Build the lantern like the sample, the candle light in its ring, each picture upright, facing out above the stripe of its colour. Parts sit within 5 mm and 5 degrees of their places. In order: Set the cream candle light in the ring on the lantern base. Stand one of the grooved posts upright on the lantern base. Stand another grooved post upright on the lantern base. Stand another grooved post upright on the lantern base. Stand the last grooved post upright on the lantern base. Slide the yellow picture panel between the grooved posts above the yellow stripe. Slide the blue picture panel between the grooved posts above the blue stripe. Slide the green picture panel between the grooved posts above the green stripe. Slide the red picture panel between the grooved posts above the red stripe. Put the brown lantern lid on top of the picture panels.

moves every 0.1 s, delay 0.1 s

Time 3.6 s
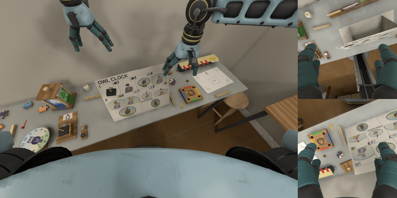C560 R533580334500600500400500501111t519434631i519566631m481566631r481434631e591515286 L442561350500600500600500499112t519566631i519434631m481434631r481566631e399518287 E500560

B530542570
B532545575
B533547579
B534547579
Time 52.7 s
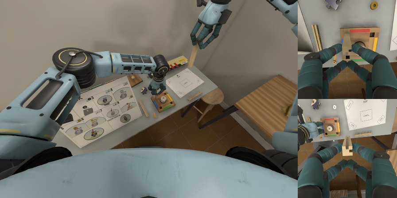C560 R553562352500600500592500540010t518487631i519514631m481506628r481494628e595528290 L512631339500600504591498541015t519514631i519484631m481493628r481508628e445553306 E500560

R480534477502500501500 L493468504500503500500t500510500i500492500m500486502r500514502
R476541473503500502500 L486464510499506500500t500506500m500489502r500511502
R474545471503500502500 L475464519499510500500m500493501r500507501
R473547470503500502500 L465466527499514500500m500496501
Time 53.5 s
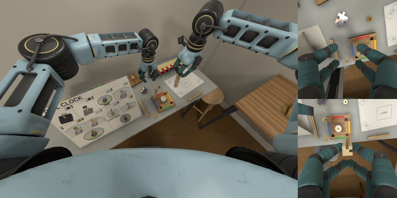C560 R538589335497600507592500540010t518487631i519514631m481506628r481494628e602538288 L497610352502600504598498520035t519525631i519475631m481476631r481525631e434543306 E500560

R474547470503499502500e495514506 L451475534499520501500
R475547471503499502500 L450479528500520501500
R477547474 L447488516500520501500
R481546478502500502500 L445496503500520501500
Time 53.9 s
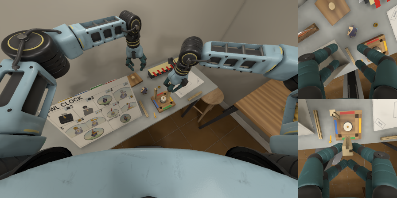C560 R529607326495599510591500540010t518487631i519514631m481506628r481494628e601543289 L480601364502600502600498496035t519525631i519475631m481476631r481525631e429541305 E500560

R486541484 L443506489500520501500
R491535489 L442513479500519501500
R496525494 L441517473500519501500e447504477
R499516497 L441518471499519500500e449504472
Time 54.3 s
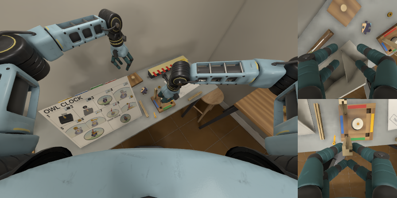C560 R523622320494599512591501540010t518487631i519514631m481506628r481494628e598549292 L461602363501600502596499472035t519525631i519475631m481476631r481525631e414542301 E500560

L441518471499520500500e455505472
L442519471499520501500
L442519472499520501500
L442519472499519501500
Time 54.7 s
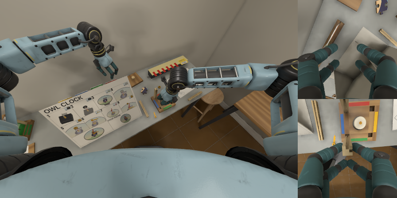C560 R523626319493599512591501540010t518487631i519514631m481506628r481494628e598551292 L440608354502600502587500450035t519525631i519475631m481476631r481525631e396543290 E500560

L441518472499519501500
L442518472499519501500
L442518472499520501500
L443518472499519501500
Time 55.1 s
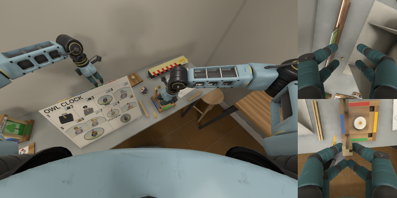C560 R523626319493599512591501540010t518487631i519514631m481506628r481494628e598551292 L419615345501600501572500431035t519525631i519475631m481476631r481525631e384546277 E500560

L447516474499518501500
L455514477499515501500
L467510483500511501500
L479506489500508501500
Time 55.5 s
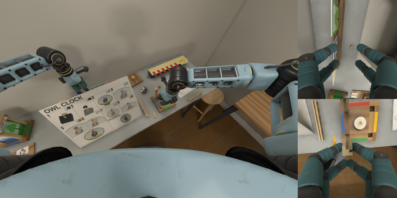C560 R523626319493599512591501540010t518487631i519514631m481506628r481494628e598551292 L400621336501600500556499417035t519525631i519475631m481476631r481525631e377549265 E500560

L490503494
hold
R501500499
hold
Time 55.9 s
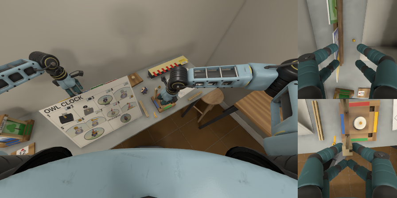C560 R523626320493599512591501540010t518487631i519514631m481506628r481494628e598551292 L394623334500600500550500413035t519525631i519475631m481476631r481525631e375549261 E500560

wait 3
R502500499 L503498500
R503500499
L503499499
hold
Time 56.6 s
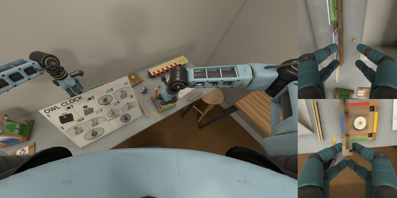C560 R524626320493599512591501540010t518487631i519514631m481506628r481494628e598552292 L395623334500600500550500413035t519525631i519475631m481476631r481525631e376549262 E500560

hold
L501499499
hold
R500500499501500501500
R499501499
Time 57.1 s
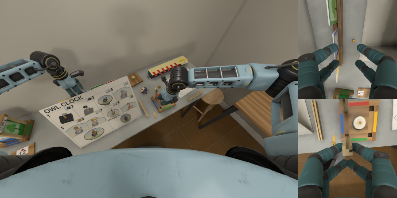C560 R524626320493599512591501540010t518487631i519514631m481506628r481494628e599552292 L395623334500600500550500413035t519525631i519475631m481476631r481525631e376549262 E500560

R498503499502501501500
R498505499
R499508499502501500500
R500510499
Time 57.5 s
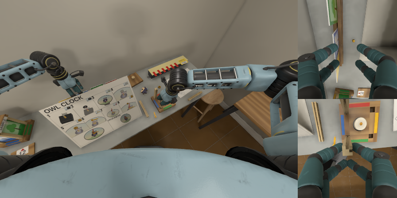C560 R523627320493599514592501540010t518487631i519514631m481506628r481494628e598552292 L395623334500600500550500413035t519525631i519475631m481476631r481525631e376549262 E500560

R501512499
R501514499
R501514499
R501512499
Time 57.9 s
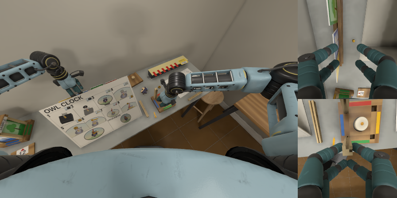C560 R523632320493599514592501539010t518487631i519514631m481506628r481494628e598554293 L395623334500600500550500413035t519525631i519475631m481476631r481525631e376549262 E500560

R501508498
hold
hold
R501500499
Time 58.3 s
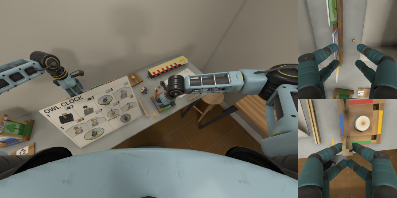C560 R523635319493599515592501539010t518487631i519514631m481506628r481494628e597556293 L395623334500600500550500413035t519525631i519475631m481476631r481525631e376549262 E500560

hold
Ri500484493
R501499499t500505498i500493497m500496498r500504498
R501498499t500499500i500501500m500501500r500499500
R501496499t500497500i500502500m500503500r500497500
R501493499t500495500i500504500m500504500r500496500
R501487499t500487500i500513500m500515502r500486502
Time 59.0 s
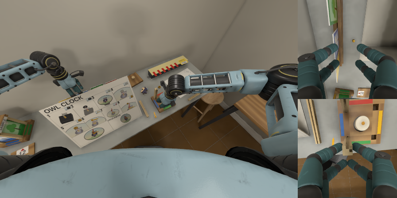C560 R523634319493599515592501539015t518485631i519516631m481508628r481492628e597556293 L395623334500600500550500413035t519525631i519475631m481476631r481525631e376549262 E500560

R501480499t500485500i500515500m500520502r500480502
R499471498m500518502r500482502
R497464498i500506500m500512501r500488501e500482501
R490465493498500499500e493482506
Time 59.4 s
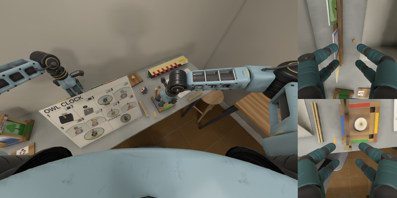C560 R523626319493599515592501539044t518470631i519530631m481526631r481474630e598553292 L395623334500600500550500413035t519525631i519475631m481476631r481525631e376549262 E500560

R481472489497499499500
R471487483495498498500
R462503480495498497500
R460520478494498497500
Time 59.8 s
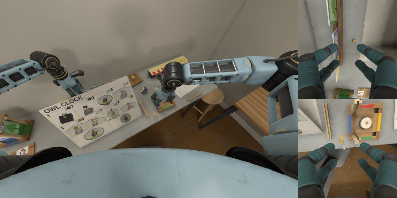C560 R515618316494599511591501541045t518469631i519531631m481530631r481470631e594548295 L395623334500600500550500413035t519525631i519475631m481476631r481525631e375549262 E500560

R462532479494497497500
R469542482494497497500
R476550486495497498500
R485552490496498499500r500499500
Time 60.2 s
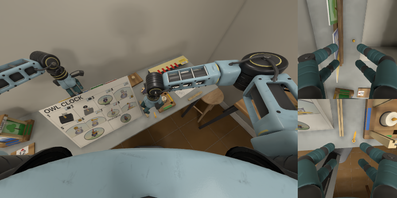C560 R503630309499600503590500543045t518469631i519531631m481530631r481470631e579554302 L395623334500600500550500413035t519525631i519475631m481476631r481525631e376549262 E500560

R492549493498499499500
R497539496499500500500
R500528498
R501516498
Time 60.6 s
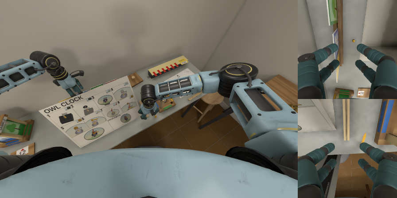C560 R499646307500600500590500544045t518469631i519531631m481530631r481469631e571563303 L395623334500600500550500413035t519525631i519475631m481476631r481525631e376549262 E500560

R501508499
hold
hold
hold
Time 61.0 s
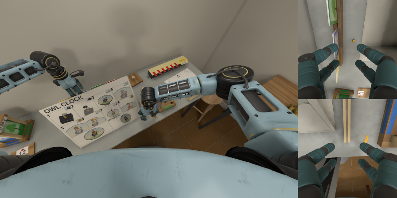C560 R499649307500600500590500544045t518469631i519531631m481530631r481469631e570566302 L395623334500600500550500413035t519525631i519475631m481476631r481525631e376549262 E500560

R501504499t500508500i500492500m500492500r500508500
R501509499t500502500i500497500m500497500r500503500
R501518499t500507499i500489498m500489498r500511498
R500524500t500505500i500495500m500495500r500504500
R500527499i500496500r500504500
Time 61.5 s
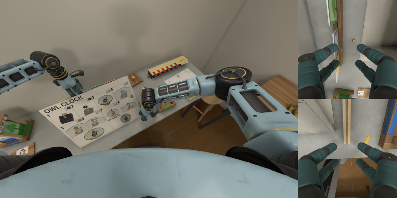C560 R499652307500600500590500544036t518473631i519526631m481525631r481474630e570567302 L395623334500600500550500413035t519525631i519475631m481476631r481525631e376549262 E500560

R501526499i500500501m500501501r500500501
R501519499t500506498i500491498m500491498r500509498
R501512499t500502500i500498500m500498500r500502500
Rt500505499i500493498m500493498r500506499
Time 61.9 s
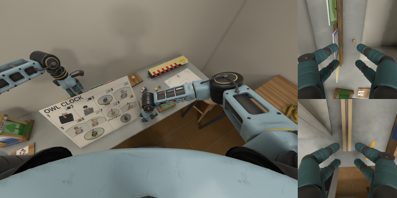C560 R499661307500600500590500544025t518479631i519521631m481520631r481479630e567572301 L395623334500600500550500413035t519525631i519475631m481476631r481525631e376549262 E500560

R501502499t500499501i500502501m500503501r500498501
Rm500503501
hold
hold
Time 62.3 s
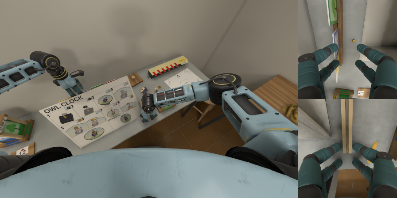C560 R499663307500600500590500544021t518481631i519518631m481519630r481481630e567573300 L395623334500600500550500413035t519525631i519475631m481476631r481525631e376549262 E500560

Rt500505500i500496500m500496500r500504500
hold
Rt500505500i500495500m500495500
Rt500505500i500495500m500496500r500504500
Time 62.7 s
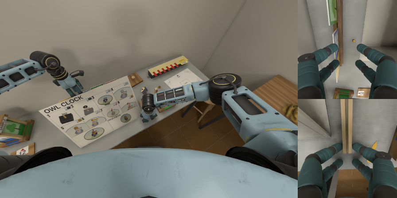C560 R499663307500600500590500544015t518485631i519516631m481517631r481484631e567573300 L395623334500600500550500413035t519525631i519475631m481476631r481525631e376549262 E500560

Rt501500500i500500501m500496500
Rt500499500i500501500m500496501r500504501
Rt500504499i500494498m500497499r500503499
Rt500511496i500485494m500489495r500510495
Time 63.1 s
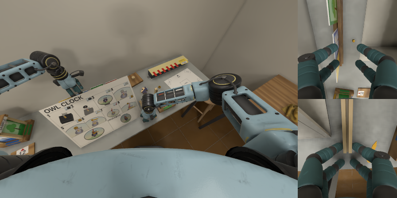C560 R499662307500600500590500544015t519485631i519516632m481512631r481487631e567573300 L395623334500600500550500413035t519525631i519475631m481476631r481525631e376549262 E500560

Rt500515494i500477490m500482491r500517491
Ri500478489r500515492
Ri500478490m500489494r500511495
Ri500480491m500490495
Rm500491495r500510496
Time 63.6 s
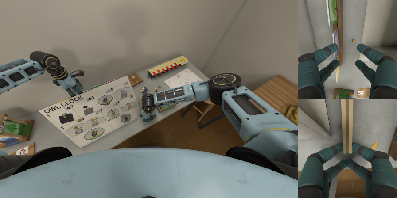C560 R499663307500600500590500544010t519487631i519514631m481505628r481494628e567573300 L395623334500600500550500413035t519525631i519475631m481476631r481525631e376549262 E500560

Ri500481492r500509496
Rt500512495
Rm500492496r500508496
R501497499501500500500t500509497i500486494m500496498r500504498
R500492500502500501500t500507498i500489496m500499500r500501500
R500483501504500502500t500505498i500491497m500501500r500499500
R499472502506500503500t500505499i500493498m500502501r500498501
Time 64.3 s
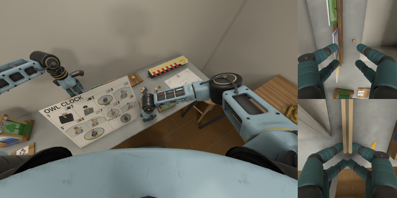C560 R499661307499600502590500544011t519487631i519514631m481506629r481493628e567572300 L395623334500600500550500413035t519525631i519475631m481476631r481525631e376549262 E500560

R498465505509500504500t500504499i500494498m500503501r500497501e510478505
R497460508511500506500t500503499i500495498m500503501r500497501
R495462510514500507500m500503501r500497501
R494466512515500508500r500497501
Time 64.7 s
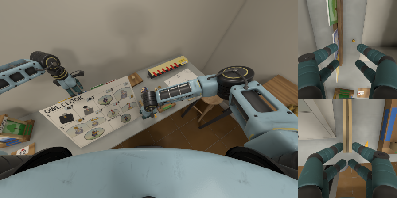C560 R498649310494599513590500544012t519487631i519515632m481509629r481490629e571566302 L395623334500600500550500413035t519525631i519475631m481476631r481525631e376549262 E500560

R493472514516500508500t500503499i500496499m500502501
R493477515515500508500
R494483514514500507500
R495488511510500505500t500502499m500501500
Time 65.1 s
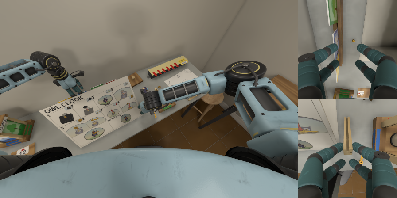C560 R495639315485594531590500544012t519487631i519516632m481511630r481488630e574561302 L395623334500600500550500413035t519525631i519475631m481476631r481525631e376549262 E500560

R497493506507500503500
R499497502r500499500
hold
R501500499
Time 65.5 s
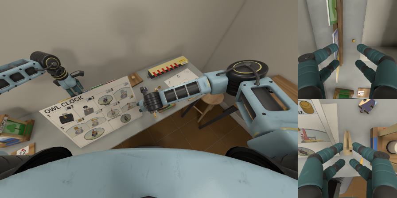C560 R493637318481591538590500544013t519486631i519515632m481512630r481488630e575561302 L395623334500600500550500413035t519525631i519475631m481476631r481525631e376549262 E500560

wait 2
R501496499t500505499i500491497m500496499r500505499
R501492499t500510496i500484493m500489495r500512495
R501482499t500515494i500477489m500482491r500518492
R501473499500501500500t500514494i500478490m500487493r500513494
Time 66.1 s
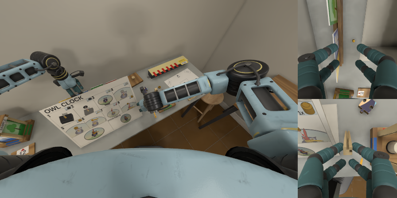C560 R493636318481591538590500544011t519487631i519515631m481508629r481491629e575560302 L395623334500600500550500413035t519525631i519475631m481476631r481525631e376549262 E500560

R502462500500504500500t500512495i500480491m500490495r500509496
R503455501499508500500i500481492m500492496r500508496
R505452504498516500500t500511496i500482493r500507497
R506454507496524500500i500483493m500493497e495478503
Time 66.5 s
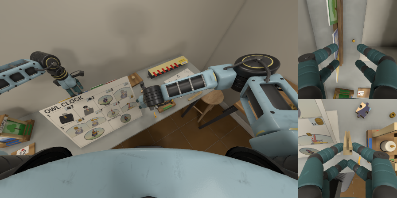C560 R494625318483591539591500540010t519488631i519514631m481506628r481494628e577555303 L395623334500600500550500413035t519525631i519475631m481476631r481525631e376549262 E500560

R508457508495532500500t500510496r500506497
R508460509494537500500i500483493m500494497
R509461510494539500500t500509496i500484493r500505497
R510462511494540500500m500495498r500505498
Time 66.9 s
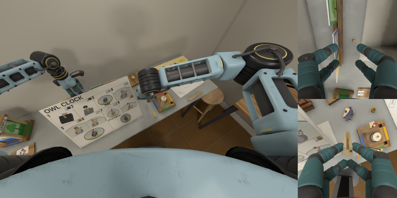C560 R496609321495593537600502508010t519488631i519514631m481506628r481494628e575548304 L395623334500600500550500413035t519525631i519475631m481476631r481525631e376549262 E500560

R511462511495540500500i500485494
R510462511495540500500
R510462511495540501500t500510496i500483493m500493497r500506497e487479500
R510463511495540502500e490472498
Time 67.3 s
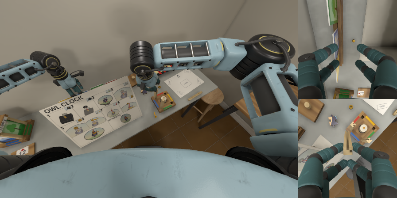C560 R500596325511595529592501460010t519488631i519514631m481506628r481494628e570543304 L395623334500600500550500413035t519525631i519475631m481476631r481525631e376549262 E500560

R512468512495540503500e494468496
R514476513496540503500e497476496
R516490516497540504500e500490498
R518503518498539504500 L501499499
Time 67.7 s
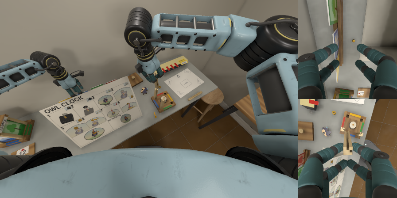C560 R504585329519597515562500422010t519488631i519514631m481506628r481494628e568534303 L395623334500600500550500413035t519525631i519475631m481476631r481525631e376549262 E500560

R520515520498539505500
R521522521499539505500
R522525521500539506500
R522526521501539506500
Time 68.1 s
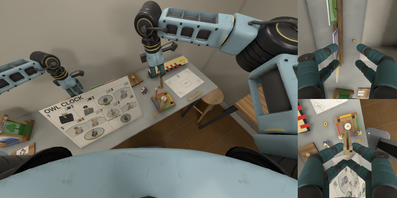C560 R510588336518598503518499402010t519488631i519514631m481506628r481494628e571536303 L395623334500600500550500413035t519525631i519475631m481476631r481525631e376549262 E500560

R523526521501539505500
R522527521502539505500
R522527521503539505500
R522526520504539505500
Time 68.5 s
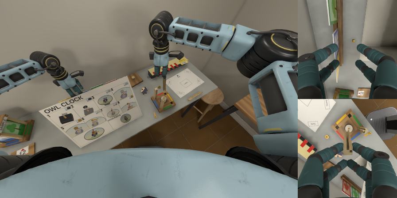C560 R517598344511599496471500404010t519488631i519514631m481506628r481494628e575541303 L395623334500600500550500413035t519525631i519475631m481476631r481525631e376549262 E500560

R522526520504539505500
R522526520503539505500
R520529518503536505500
R518531516503531504500
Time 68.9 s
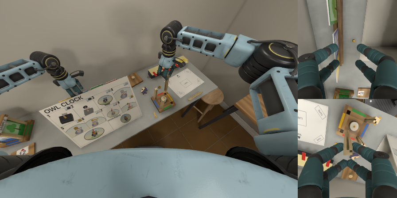C560 R524607351503600497430500429010t519488631i519514631m481506628r481494628e580546302 L395623334500600500550500413035t519525631i519475631m481476631r481525631e376549262 E500560

R513532511503522503500
R509531507502514502500
R505524503501507501500
R502516500
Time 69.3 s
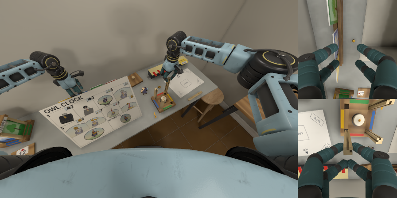C560 R529618356499600499412498453010t519488631i519514631m481506628r481494628e582552301 L395623334500600500550500413035t519525631i519475631m481476631r481525631e375549261 E500560

R501508499
hold
hold
hold
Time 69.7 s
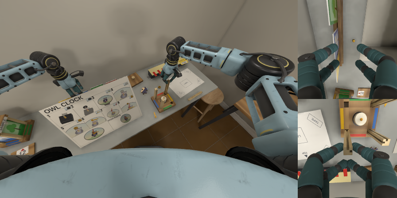C560 R529623357498600499410498456010t519488631i519514631m481506628r481494628e582554301 L395623334500600500550500413035t519525631i519475631m481476631r481525631e376549262 E500560

R501500499
R501501499
R501502500
R502503500
R502505500
R501508499
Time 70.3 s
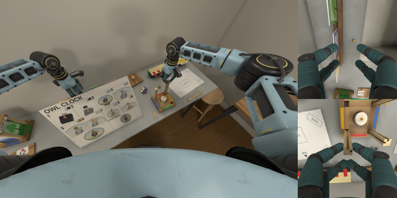C560 R529623357498600500411498455010t519488631i519514631m481506628r481494628e581554301 L395623334500600500550500413035t519525631i519475631m481476631r481525631e376549262 E500560

R501509499
R501510498
R501512499
R501514499
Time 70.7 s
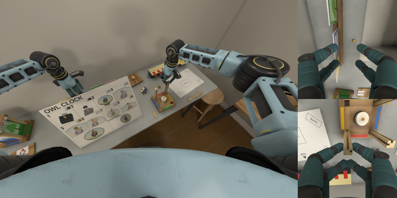C560 R530627357498600499410498455010t519488631i519514631m481506628r481494628e581556301 L395623334500600500550500413035t519525631i519475631m481476631r481525631e376549262 E500560

R501513499
R501510498
hold
R501502499
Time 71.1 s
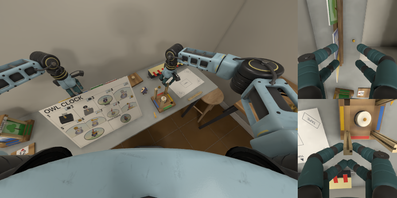C560 R530631357498600499411498455010t519488631i519514631m481506628r481494628e580558301 L395623334500600500550500413035t519525631i519475631m481476631r481525631e376549262 E500560

hold
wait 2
R501500499t500505499i500491497m500497499r500503499
R501499499t500499500i500499500m500499500r500499500
R501496499t500498500i500502500m500502500r500498500
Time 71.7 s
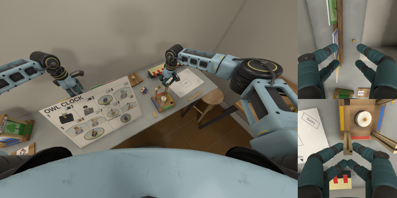C560 R530632357498600499410498455011t519487631i519515632m481506628r481493628e580558301 L395623334500600500550500413035t519525631i519475631m481476631r481525631e376549262 E500560

R501492499t500496500i500504500m500504500r500496500
R501485499t500490499i500510499m500513501r500489501
R502478498t500484500i500516499m500521502r500481502
R506473496500496500500i500512499m500519502r500482502
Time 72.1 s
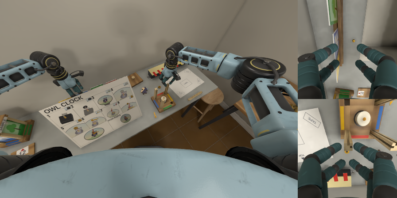C560 R530628357498600500411498455026t519479631i519521631m481514629r481486629e580557301 L395623334500600500550500413035t519525631i519475631m481476631r481525631e376549261 E500560

R512472494500491500500i500507500m500513501r500487501
R521476492500483500500r500493501
R529484489500476500500
R536496486500469500500m500502500
